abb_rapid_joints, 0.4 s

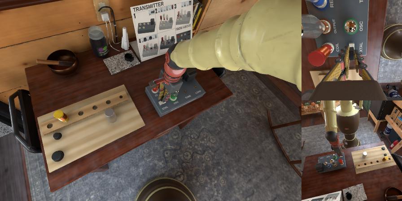R joints 0 32 31 77 0 40 73, 668 3 111, -1 0 -100, -96 -30 1, 12. Torso joints 255. Camera 381 184 707, 42 -17 -89, -19 -98 10
MoveAbsJ [-0.2,32.3,31.1,77.0,0.0,39.7,73.0], vmax, fine, tool0;
g_MoveTo 11.7;
Set_torso [255.0];

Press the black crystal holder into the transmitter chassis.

MoveAbsJ [-0.3,33.1,31.5,76.7,0.0,38.7,73.1], vmax, fine, tool0;
g_MoveTo 0.0;
